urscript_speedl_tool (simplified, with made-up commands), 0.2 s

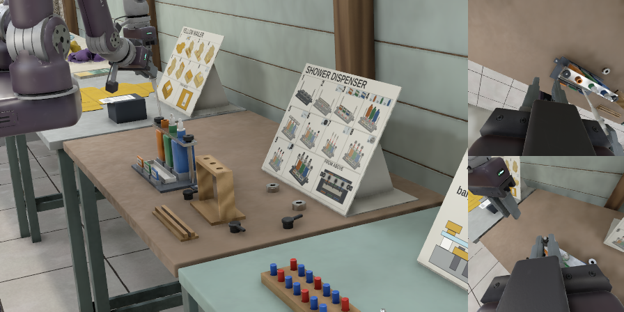R -244 339 2002, 36 51 78, 91 0 -41, 12. L -280 363 2166, 0 100 0, 65 0 -76, 28. Base. Camera 615, -2 28 96, 100 7 0

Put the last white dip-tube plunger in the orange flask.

right: speedl(in_tool([0.030, 0.003, 0.055, 0.00, -0.28, 0.00]), a=5)
right: rq_move(255)
left: speedl(in_tool([0.000, 0.000, 0.000, 0.00, 0.00, 0.00]), a=5)
left: rq_move(180)
set_base([0.000, 0.000, 0.00])
